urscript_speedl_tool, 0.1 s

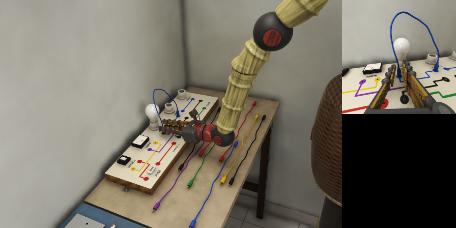R -97 805 1126, -78 21 58, 60 0 80, 20. Base. Camera 878, -5 55 83, 100 9 0

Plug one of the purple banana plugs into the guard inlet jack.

speedl(in_tool([0.021, 0.007, -0.179, -0.34, -0.35, 0.95]), a=5)
rq_move(207)
set_base([0.000, 0.000, 0.00])
